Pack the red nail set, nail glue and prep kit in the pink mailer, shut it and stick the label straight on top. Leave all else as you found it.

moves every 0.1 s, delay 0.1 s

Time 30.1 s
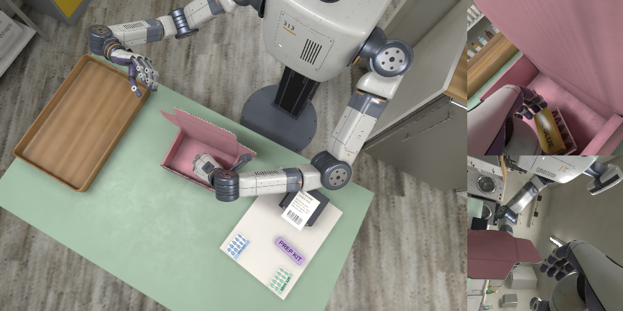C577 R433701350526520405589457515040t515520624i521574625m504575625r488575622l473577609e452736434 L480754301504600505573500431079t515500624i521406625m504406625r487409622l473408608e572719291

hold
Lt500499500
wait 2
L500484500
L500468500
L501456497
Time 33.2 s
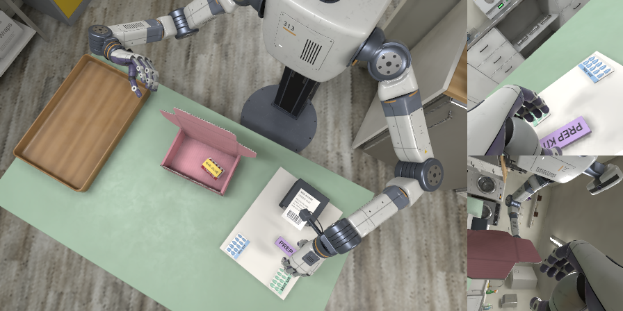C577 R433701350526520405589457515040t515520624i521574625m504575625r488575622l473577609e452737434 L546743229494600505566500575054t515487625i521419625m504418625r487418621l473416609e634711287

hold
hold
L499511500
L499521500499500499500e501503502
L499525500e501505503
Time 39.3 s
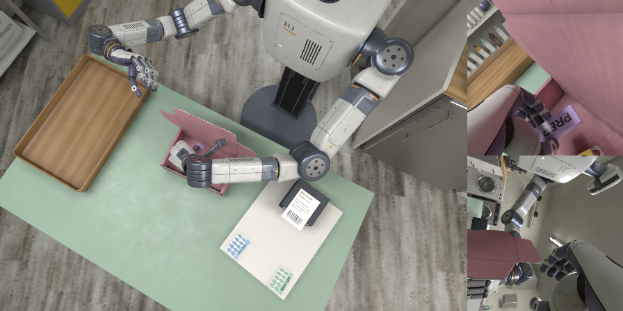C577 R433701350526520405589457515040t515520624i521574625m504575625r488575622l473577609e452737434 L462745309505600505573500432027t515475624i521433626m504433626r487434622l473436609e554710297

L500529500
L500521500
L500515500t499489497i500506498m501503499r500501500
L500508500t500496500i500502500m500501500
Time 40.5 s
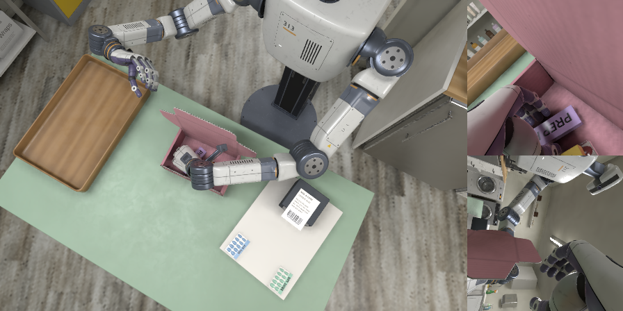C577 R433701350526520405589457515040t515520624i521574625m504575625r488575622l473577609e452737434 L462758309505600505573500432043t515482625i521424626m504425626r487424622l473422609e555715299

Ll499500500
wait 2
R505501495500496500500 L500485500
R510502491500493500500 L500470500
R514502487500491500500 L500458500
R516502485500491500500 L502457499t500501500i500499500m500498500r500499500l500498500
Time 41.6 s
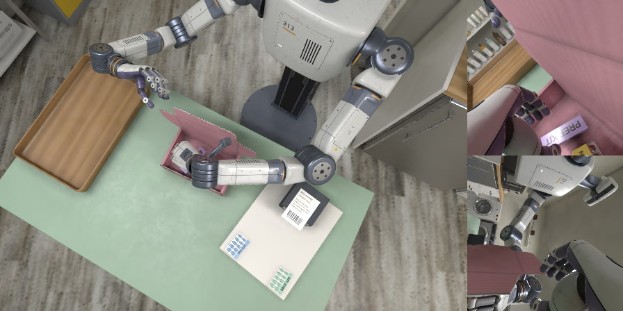C577 R443703342544520412584457533040t515520624i521574625m504575625r488575622l473577609e451737425 L466736306504600505575500434047t515484625i521422626m504422626r487421622l472419609e557709293

R515502489500492500500m500499500 L541499473501491499500t500504500i500496500m500496500r500496500l500496500
R514502490500493500500m500501500r500498500l500498500e499499490 L542500473501491500500t500505500i500496500m500496500r500496500l500496500
R513502492500494500500t500505499i500497499m500499500 L541500474501491500500t500505500i500495500m500495500r500496500l500496500
R513501492500494500500t500502500i500498500m500497500r500497500l500498500 L541499473500491499500t500505500i500495500m500495500r500495500l500496500
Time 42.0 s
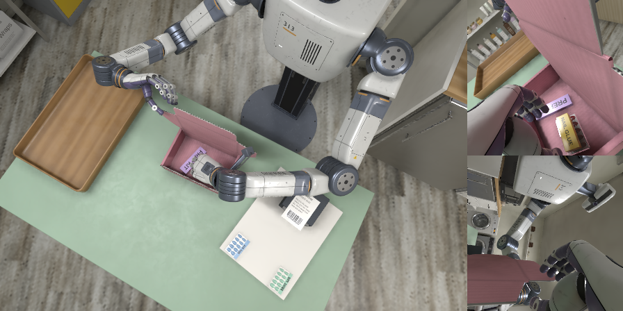C577 R450704337554520418580457542039t515520624i521573625m504575625r488574622l473576609e450737419 L483735295504600506583500444057t515489625i521417626m504417626r487416622l472414609e574712286

R513501492500494500500t500505500i500497500m500499500r500498500 L540499473500491499500t501505500i500495500m500495500r500495500l500496499
R513502492500494500500t500500501m500497500r500498500l500498500 L539501474501491499500t501504500i500496500m500496500r500496500l500497499
R513502492500494500500t500504500i500498500m500499500 L530506480501493500500
R513501492500494500500t499500500m500497500r500498500l500498500 L520511487500496500500
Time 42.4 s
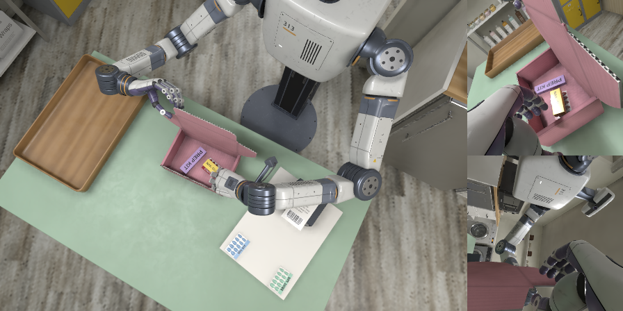C577 R455704334560520423576457549032t515524625i521570625m504572625r488571622l473574609e451737414 L499735285504600507589500455068t515495625i521411626m504411626r487411622l472409609e591714282

R512501493500494500500t500505499i500497500m500499500 L509515494
R510501494502495499500t500499500i501500500m500498500 L503516498
R506500494511497495500 L500511500
R501499495522499490500i500501500 L500507500m500499500
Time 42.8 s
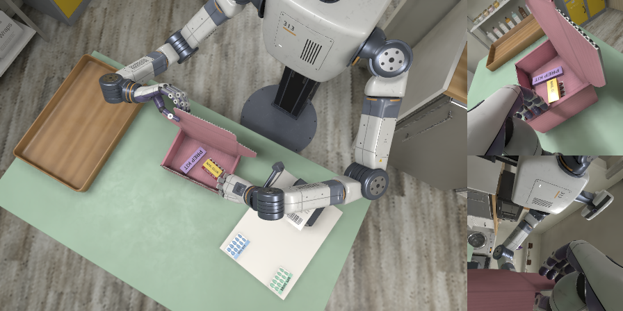C577 R460705332566521428572455553028t515526624i521568625m504570625r488570622l473572609e451737410 L502740282502600507590501457069t515495625i521411626m504412625r487411622l472409608e597716283

R498499494529500487500e492493505
R496499493533500485500e491492507
R496499493534500484500e492492507
R497500494534500484500l499498500e493494507 Lm500498502
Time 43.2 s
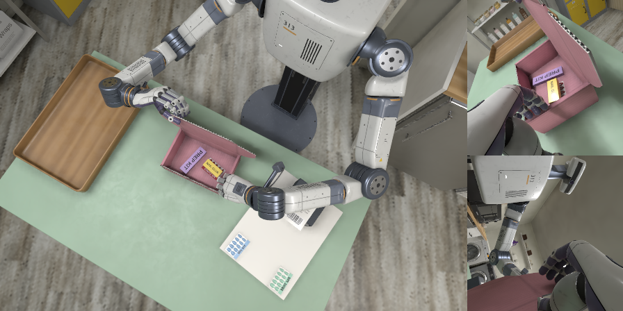C577 R460704330571533438563430534031t513523624i521569625m504569625r488570622l473574609e449734411 L502740282502600507590502457070t515495625i521411626m504411624r487411622l472409608e597716283

R497501493534501484500t504502500l498496500e493494508
R497502493535501484500t506502500e493494509
R497503493535501484500t507502500l498495500e493494509
R496504493535501484500t508502500l498495500e493493509
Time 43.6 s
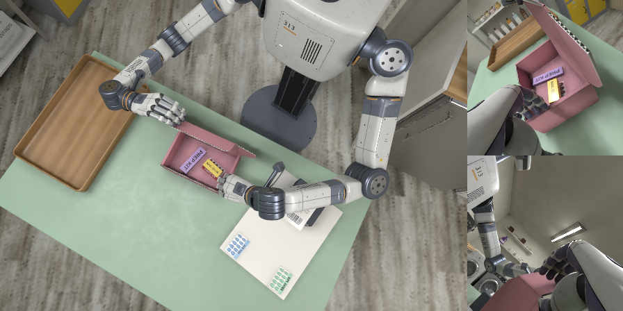C577 R459704328581542458542410491030t511524624i521569625m504569625r488570622l474574609e446731413 L502740282501600507590502457070t515496625i521411626m504411625r487411622l472409608e597716283

R496505492535501484500t508501500l497495500e493493509
R496507492535501483500t508501500e493492510 Lm499498502
R496508493535501483500t508500500r499500500
R496509493535501484500
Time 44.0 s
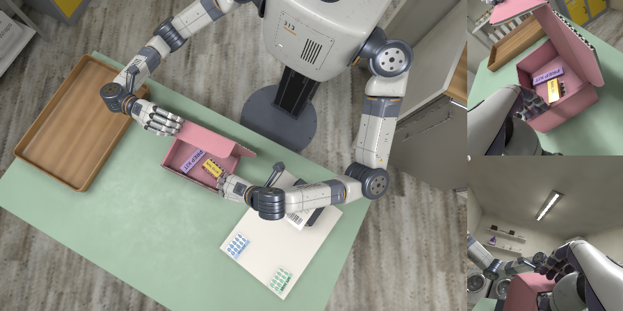C577 R458705326590538478523417449028t515526624i521569625m504569625r488570622l474571609e443728416 L502740282501600507590502457070t515496625i521411626m504411625r487411622l472409608e597716283

R497508494531501486500t505499501l496497501
R497508495525500489500l499500500
R499505497515500493500r500498500l501502500
R499503498t503498500l502503500 Lm500497501
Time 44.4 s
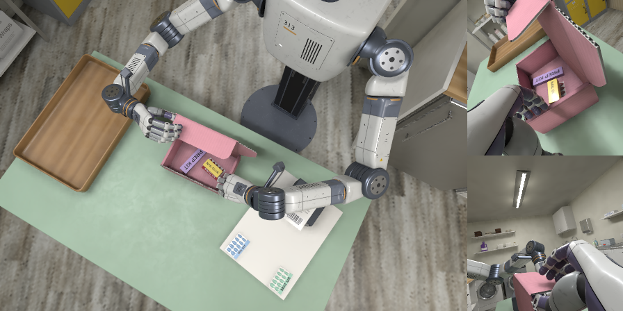C577 R457708325596528491510440421028t517526624i521569625m504569625r487572622l470569609e441726419 L502740283501600507590502457070t515496625i521411626m504411625r487411622l472409608e597716283

Rt502497500r500497499
Rt501497500
hold
R499500501501501507500t500497501i500501500m500501500l500501500 L500503500m499497501
R498498503502504519500t500496501e486480513 L500497500
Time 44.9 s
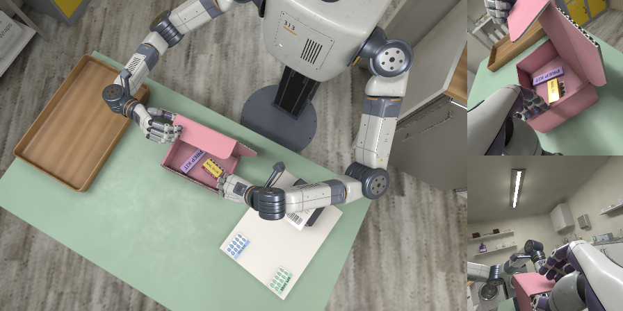C577 R457708324596527491509441420029t518525624i521569625m504569625r488571622l472572609e441725419 L502740282501600507590502457070t515496625i521411626m504411625r487411622l472409608e597716283

R498495505502506530500t499495501r499498500 L500488501
R498493506502506536500t499496500i500501500m500501500l500501500 L501479503m500499500
R499492507502506539500t499496500i500501500m500501500r500499500l500501500 L503472506500497500500t500497500m501501499r500499500l500499500
R500493507502507539500i500501500m500501500 L507471508500491503500t500501500m501502499
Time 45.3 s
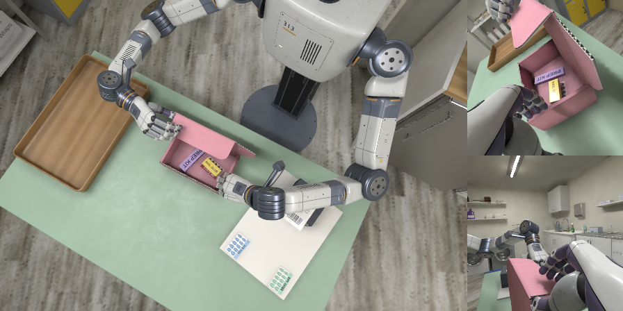C577 R456707326580558487524449417034t516521625i521570625m504570625r487572622l472573609e434716425 L503736283503600507590500457071t515496625i521411626m503408626r487411622l472409608e597714282

R500494506502506535500t499498499i500502500m500502500r500500499l500502500 L508471509500487506500i500499500
R500495504502503528500i500502500 L510473511499486506500
R500496503501500521500t499496499i500505500m500505500r500504499l500505500 L510473512499486506500t500502500i500499500m500499500r501499500l500499500
R499497502501497515500t500497500r500504500 L509474512499486506500
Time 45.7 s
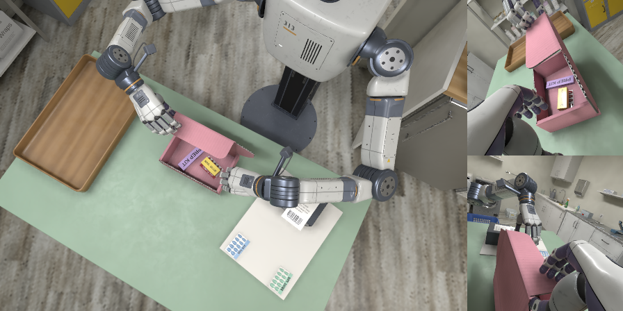C577 R455706328543589484538466414038t515519624i521572625m504572625r487573621l472575609e429704429 L506724286496600507596506471071t515496625i521410626m504410625r487410622l472408608e602713281

R498499502501495511500t500496500i500506500m500506500r500508500l500506500 L509474512499486506500i500499500r500498500
R499498502500493510500m500505500r500505500 L509473512499486506500r500499500
R499498502500493510500t500495500i500506500m500507500r500506500l500506500 L508473513500486506500t500501500i500498500m500499500r500499500l500498499
R500498502501493510500t500497500i500504500m500506500 L506474515500487506500
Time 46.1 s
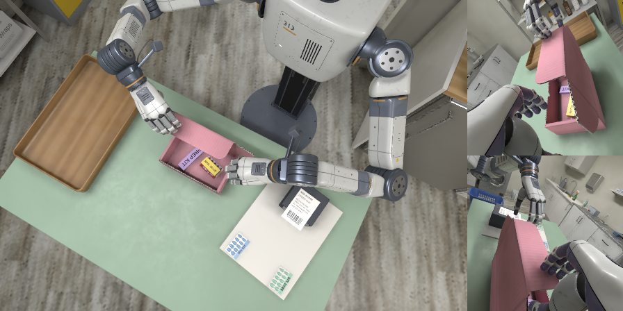C577 R453705329526596487549475416049t515515624i521578625m504579625r487580621l472581610e428700427 L509713291486599503599514491073t515497625i521409626m504409625r488408622l472408608e609711281

R500498502501494510500t500495500i500506500m499509500r500505501l500505500 L502476518500489504500t500502500i500498500m500498500r500498500l500497499
R500498502501494510500 L497478519499492501500
R499499502501496508500t500494500i500506500m500509500r500505500l501503500 L493482520500494500500t500502500i500499500m500498500r500498500
R499500502501499505500 L492486519500495500500l500498499
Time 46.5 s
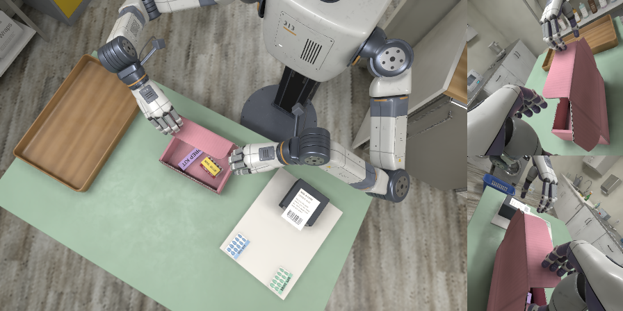C577 R453704330514598489559483421061t515510624i521584625m503588625r487585622l472587610e427698424 L510703298480598500598520506077t515499625i521407626m504407625r488407622l473407608e607709279

R500501502500503502500t500494500i500505500m501508500r500506500l500505498 L491493516500495499500t500502500i500498500m500498500r500498500l500498499
R500501502500505501500 L491500513500496497500
R500501502500506500500t500494500i500506500m500507500r500506500l499506498 L491506510500497497500t500503500i500497500m500498500r500497500l499496498
R499501502500506500500l499506498 L491510508500497497500m500498500
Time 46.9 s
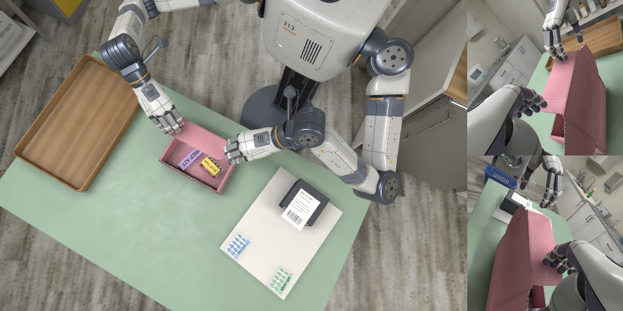C577 R453704331509599489559486420072t515505624i521589625m504594625r487590622l473590609e427697425 L507699304481598498597519512080t515501625i521406626m504406625r488405622l473406607e598706278

R500502502500506500500t500494500i500506500m500507500r500506500l499507497 L491511507501497497500t500502500i500498500m500498500r500498500
R500502502501506501500m500505501l500505498 L492511506501497497500m500498500
R499506501499504500500t500497500m500503501e500497510 L494512504500499500500t500501500l499496498
R499513499497501498500i500501500m500500501 L497516500499501504500
